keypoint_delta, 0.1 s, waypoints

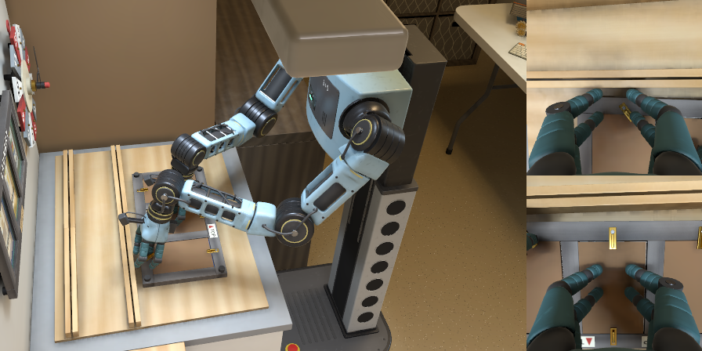R -178 1188 1200, -25 97 -6, -22 0 98, 29, tips 19 -23 131, 19 23 131, -19 23 131, -19 -24 131. L -221 1183 1042, -29 95 -14, -23 8 97, 30, tips 19 23 131, 19 -23 131, -19 -23 131, -19 31 132. Base. Camera 1233, 4 65 76, 100 -6 0

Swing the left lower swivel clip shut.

R500515502500498494498499502t500499500i500500500m500498501r500503501 L512505482503502498503501498i500499499m500500500r500489498
